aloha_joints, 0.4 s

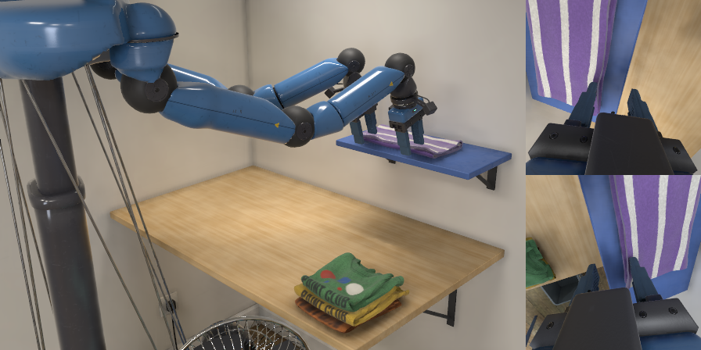R joints -2 62 54 3 -100 -105, 779 -174 324, 27 6 -96, 91 30 28, 50. L joints -23 62 53 -10 -102 -52, 730 -25 324, 27 6 -96, -91 -30 -28, 50. Torso joints 672. Base. Camera -189 -1424 815, 37 86 -34, 91 -40 -4
[-0.407, 1.086, 0.919, -0.168, -1.772, -0.902, 0.53, -0.043, 1.074, 0.943, 0.052, -1.739, -1.824, 0.53, 0.672, 0.000, 0.000, 0.000]

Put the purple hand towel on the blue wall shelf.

[-0.449, 1.021, 1.139, -0.225, -1.883, -0.908, 0.65, -0.027, 0.991, 1.205, 0.073, -1.864, -1.823, 0.64, 0.672, 0.000, 0.000, -0.001]
